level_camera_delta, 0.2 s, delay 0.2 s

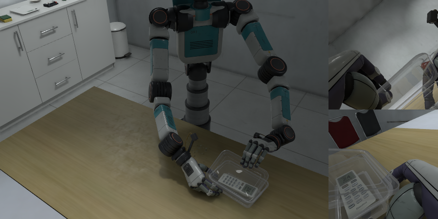R 144 913 823, 79 62 1, 1 0 -100, 62, tips 15 9 122, 24 86 123, 6 86 123, -9 31 78, -19 32 71. L 242 826 833, -61 49 -62, 41 87 28, 0, tips 15 -41 121, 21 -54 121, 4 -53 123, -13 -53 118, -28 -51 107. Camera 932, -3 57 82, 100 5 0

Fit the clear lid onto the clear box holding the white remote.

R500499500500500500498t500502500i500499500m500497500r500499499l501500499 L508512506501500498500t500485494i499510496m500505498r500500500l500501500
